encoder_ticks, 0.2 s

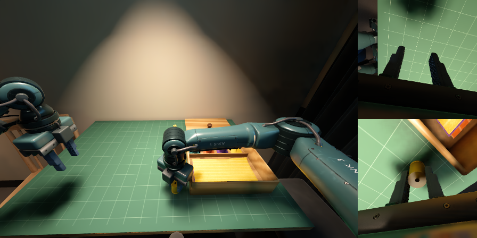R joints 87 15 -94 107 -95 86 126, 365 8 833, 0 0 -100, -57 -82 0, 27. L joints 123 74 -110 117 -76 97 133, 373 335 966, -1 0 -100, 100 1 -1, 44. Torso joints 308. Base. Head -1 31. Camera 119 -1 1259, 86 -1 -52, -2 -100 0
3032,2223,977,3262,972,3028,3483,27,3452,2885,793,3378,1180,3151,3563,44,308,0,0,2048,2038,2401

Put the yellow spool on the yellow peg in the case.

3037,2224,982,3264,978,3033,3484,23,3452,2885,793,3378,1180,3151,3563,44,308,0,0,2048,2038,2401
